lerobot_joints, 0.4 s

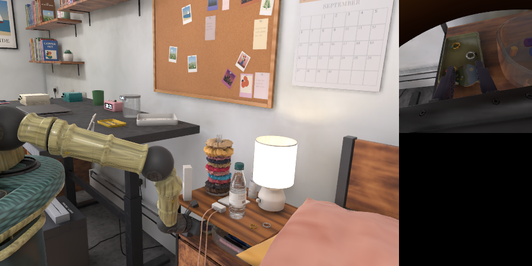R joints 81 101 31 82 -28 -49 -32, 449 -502 31, 69 -58 -43, -65 -76 1, 36. Torso joints 618. Camera -641 -524 672, 97 5 -23, 5 -100 2
{"j1.pos": 80.9, "j2.pos": 101.1, "j3.pos": 30.7, "j4.pos": 81.8, "j5.pos": -27.7, "j6.pos": -49.1, "j7.pos": -32.3, "grip.pos": 32, "t1.pos": 618.0}

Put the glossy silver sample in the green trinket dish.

{"j1.pos": 79.4, "j2.pos": 103.3, "j3.pos": 32.0, "j4.pos": 75.9, "j5.pos": -28.5, "j6.pos": -45.7, "j7.pos": -31.3, "grip.pos": 28, "t1.pos": 616.7}
